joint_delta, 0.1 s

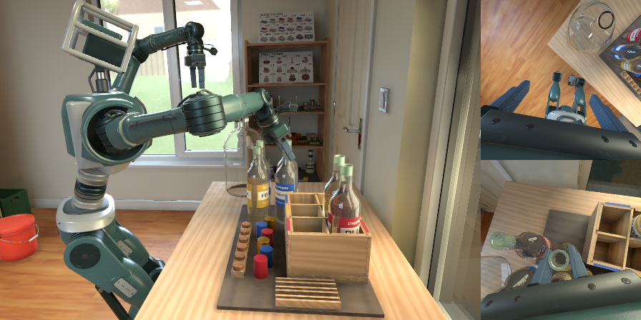R joints 110 56 -105 103 -101 71 53, 558 -282 241, 49 -3 -87, -7 -100 -1, 28. L joints 154 29 -121 88 -38 99 -132, 390 151 459, 0 0 -100, 0 -100 0, 110. Torso joints 382. Base. Camera 30 -1167 509, 36 89 -26, 92 -38 -3

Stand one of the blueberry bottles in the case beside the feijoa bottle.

R535493518485531535481472 L502502500503500499501500 B500500500
